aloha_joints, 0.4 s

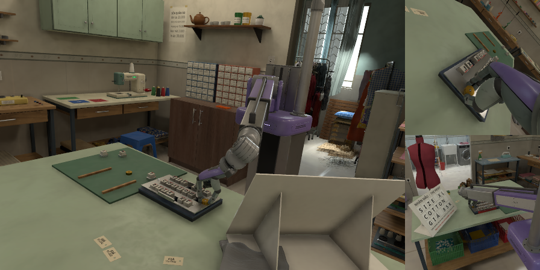R joints -31 79 248 -36 -87 105, 718 269 46, 0 0 -100, 36 -93 0, 18, tips 16 31 121, 25 64 123, 6 63 122, -8 28 65, -17 31 56. Torso joints 668. Base. Camera 1354 862 518, -68 -68 -27, -72 69 8
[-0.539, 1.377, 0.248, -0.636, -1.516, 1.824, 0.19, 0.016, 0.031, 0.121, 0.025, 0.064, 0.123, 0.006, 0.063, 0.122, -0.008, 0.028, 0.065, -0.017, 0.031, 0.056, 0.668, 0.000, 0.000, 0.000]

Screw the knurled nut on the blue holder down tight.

[-0.534, 1.370, 0.220, -0.662, -1.354, 1.614, 0.24, 0.015, 0.028, 0.121, 0.025, 0.068, 0.123, 0.006, 0.068, 0.122, -0.008, 0.028, 0.066, -0.016, 0.031, 0.057, 0.668, 0.000, 0.000, 0.000]
